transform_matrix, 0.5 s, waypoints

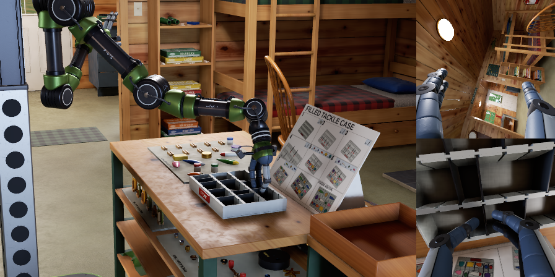R 590 -609 48, 1 10 -99, 3 99 10, 22, tips 0 -20 145, 12 19 147, -12 19 146. L 410 586 433, 64 71 29, 19 22 -96, 126, tips 0 75 145, 12 -74 147, -12 -74 147. Base. Camera -250 -2331 718, 35 90 -26, 93 -36 1
right matrix: -1.000 0.026 0.011 0.590 0.027 0.994 0.103 -0.609 -0.008 0.103 -0.995 0.048; gripper: 0.022; thumb: 0.000 -0.020 0.145; index: 0.012 0.019 0.147; middle: -0.012 0.019 0.146
left matrix: 0.743 0.194 0.641 0.410 -0.670 0.219 0.709 0.586 -0.003 -0.956 0.293 0.433; gripper: 0.126; thumb: 0.000 0.075 0.145; index: 0.012 -0.074 0.147; middle: -0.012 -0.074 0.147
base: 0.000 0.000 0.000

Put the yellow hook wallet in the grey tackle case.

right matrix: -1.000 0.025 0.009 0.589 0.026 0.994 0.104 -0.610 -0.006 0.104 -0.995 0.067; gripper: 0.026; thumb: 0.000 -0.022 0.145; index: 0.012 0.021 0.147; middle: -0.012 0.022 0.146
left matrix: 0.743 0.194 0.641 0.410 -0.670 0.218 0.710 0.586 -0.002 -0.957 0.291 0.433
